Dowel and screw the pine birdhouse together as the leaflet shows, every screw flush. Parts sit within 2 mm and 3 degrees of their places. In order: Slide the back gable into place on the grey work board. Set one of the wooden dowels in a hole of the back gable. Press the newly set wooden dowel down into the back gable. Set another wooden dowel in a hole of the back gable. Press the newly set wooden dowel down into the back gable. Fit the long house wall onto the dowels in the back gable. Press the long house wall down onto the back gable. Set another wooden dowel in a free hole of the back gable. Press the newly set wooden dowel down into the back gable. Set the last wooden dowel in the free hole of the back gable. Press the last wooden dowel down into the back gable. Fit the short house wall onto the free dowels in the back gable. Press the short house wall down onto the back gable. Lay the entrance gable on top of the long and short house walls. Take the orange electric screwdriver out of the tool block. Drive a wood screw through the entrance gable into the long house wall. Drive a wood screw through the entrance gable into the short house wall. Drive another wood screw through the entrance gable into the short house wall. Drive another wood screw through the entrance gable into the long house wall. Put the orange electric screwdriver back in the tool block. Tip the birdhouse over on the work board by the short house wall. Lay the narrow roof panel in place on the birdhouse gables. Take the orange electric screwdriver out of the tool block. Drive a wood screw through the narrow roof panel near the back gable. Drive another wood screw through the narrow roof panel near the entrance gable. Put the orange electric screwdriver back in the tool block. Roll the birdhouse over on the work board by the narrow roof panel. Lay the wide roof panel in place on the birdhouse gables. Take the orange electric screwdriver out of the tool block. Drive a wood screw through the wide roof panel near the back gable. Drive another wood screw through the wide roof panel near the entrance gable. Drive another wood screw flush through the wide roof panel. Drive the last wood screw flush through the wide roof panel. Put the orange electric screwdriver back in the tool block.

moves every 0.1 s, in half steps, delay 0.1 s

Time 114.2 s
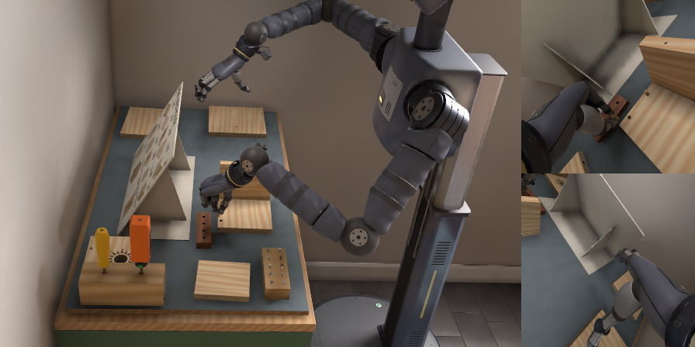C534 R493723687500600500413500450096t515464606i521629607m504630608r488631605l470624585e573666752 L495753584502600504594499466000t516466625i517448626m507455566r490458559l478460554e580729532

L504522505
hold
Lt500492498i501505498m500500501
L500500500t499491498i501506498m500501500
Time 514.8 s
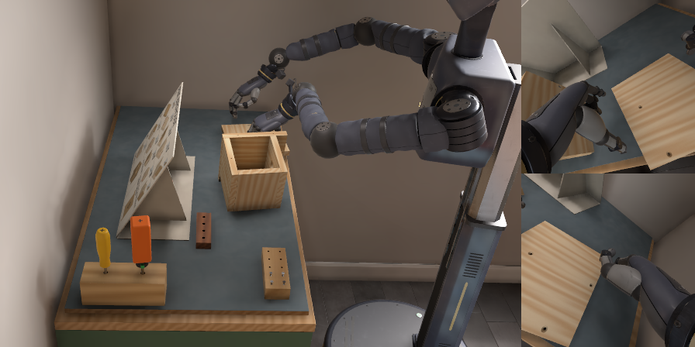C534 R513759731503599486402500478000t553589571i521594625m504594626r488594621l470589609e608682746 L525756676497599513598501520071t515512623i515394624m506457575r490460566l479461560e564701594

hold
hold
hold
hold
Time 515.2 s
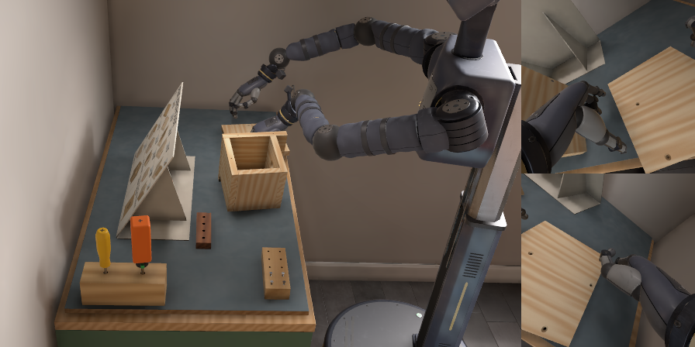C534 R513759731503599487402500478000t554589571i521594625m504594626r488594621l470589609e608682746 L525760676497599514598500521071t515512623i515394624m506457575r490460566l479461560e565703595

Rl501498501
Rt510493507i499502500m500492499r500497500
Rt519469529i497507501m500468487r500481496l501489502
Rt505439547i496510499m501456469r501456478l505466494
Rt465415546i496509498m502461455r502451455l508451470
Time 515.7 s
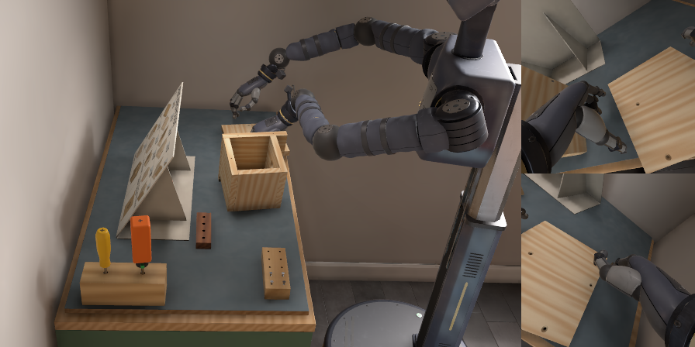C534 R513759731503599487402500478000t568574588i519600626m504573619r488582620l472582611e608682746 L525760676497599514598500521071t515512623i515394624m506457575r490460566l479461560e565703595

Rt447425526m502480462r502467451l506464454
Rt457453506r502488470l503484460
Rm501499492r501499490l501499479
Rt491493498r500500498l500501492
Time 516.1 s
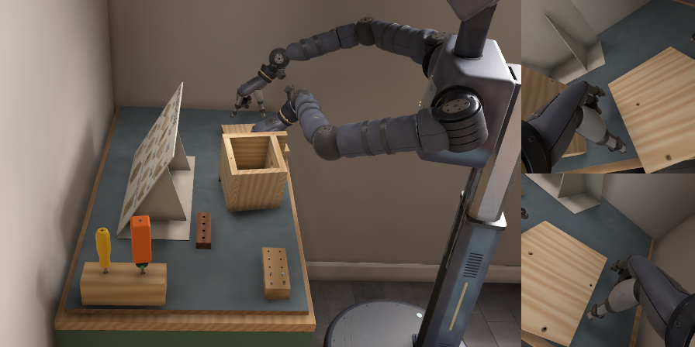C534 R513759731503599487402500478067t522492624i516603625m506544576r490540570l479538566e608682746 L525760676497599514598500521071t515512623i515394624m506457575r490460566l479461560e565703595

Rm500500499r500501496
Rl500501497
Rr500500498
Rr500500499
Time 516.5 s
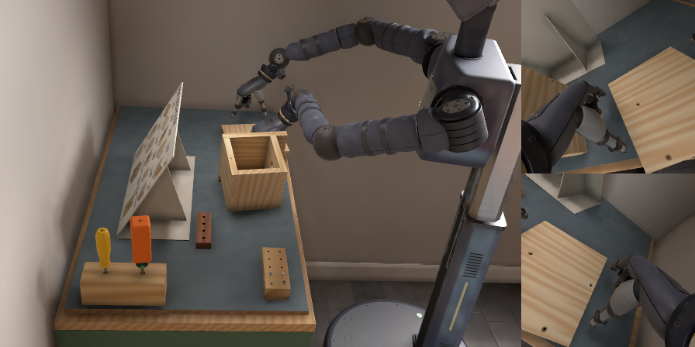C534 R513759731503599487402500478071t515487623i516603625m506544575r490540567l479539560e608682746 L525760676497599514598500521071t515512623i515394624m506457575r490460566l479461560e565703595

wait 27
R498516499 L500514500
R498532499 L500530500
R501538498 L500536500
R500534500 L500532500
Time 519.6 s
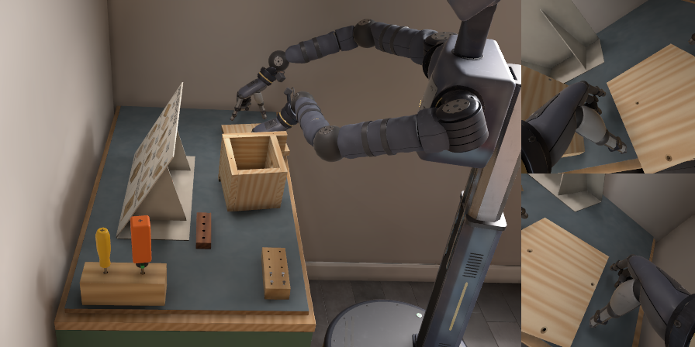C534 R512763731503599487402500478071t515487623i516603625m506544575r490540566l479539560e607684745 L525763676497599514598500521071t515512623i515394624m506457575r490460566l479461560e566705596

R502520494 L499518504
R503504490 L500504510
R504498488 L499498512
R504500488 L497500510
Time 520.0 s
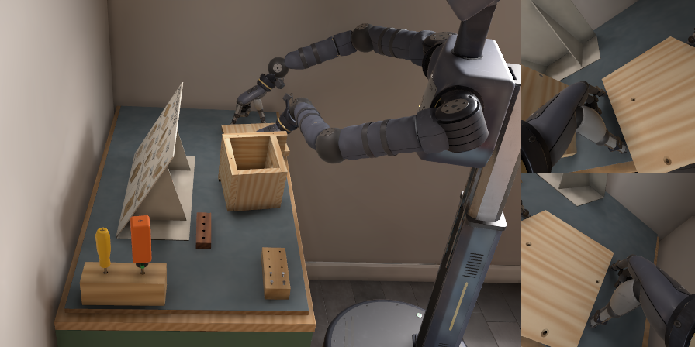C534 R513767730503599487402500478071t515487623i516603625m506544575r490540566l479539560e606686744 L525768677497599514598500521071t515512623i515394624m506457575r490460566l479461560e568706598

R503500485 L497500515
R503500485 L497500515
R502500487 L499498512i502500500
Ri502503499
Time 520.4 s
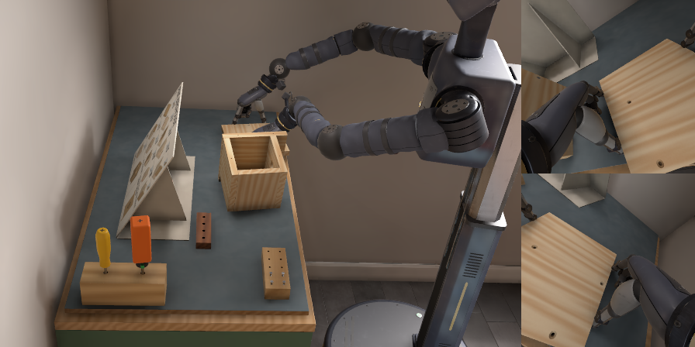C534 R513767728502599487402500479071t512488623i513604624m506544575r490540566l479539560e607685745 L524768680497599513598500522072t511513622i512394623m506457575r490460566l479461560e569706601

Rt505500500i504503499 Lt506499501i504500501
R501500488i504504499 Lt507499501
Rt506500500i505504499 Lt508499501i505500501
Rt507500501 Lt509499501
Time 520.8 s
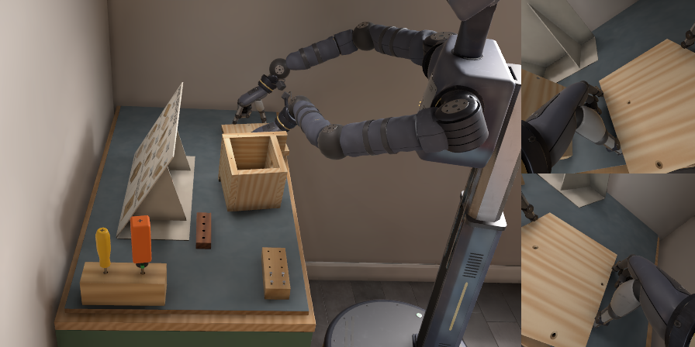C534 R513767728502599487402500479070t512488623i512604624m506544575r490540566l479539560e607685745 L524768680497599513598500522072t511513622i513394623m506457575r490460566l479461560e570706601

R501496488i506504499 L501494508t510499501i506499501
R501480488t508499500 L501480508
R501462488t509499500i507505499 L501460508t511499501
R502448487i507505499 L504442508i506499500e484472498
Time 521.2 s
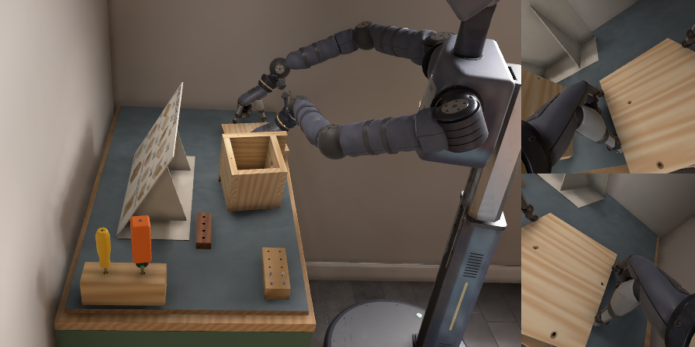C534 R513766728502599487402500479070t512488623i513604624m506544575r490540566l479539560e607684745 L523766679497599513598500522072t512513623i514395624m506457575r490460566l479461560e569705601

R502436484t509499500 L504432508t511498501e481466499
R502428484e509458511 L503424510
R501426486t510498499i506503499 L503422510t511498501
R501434486t511498499i507502500 L502430511
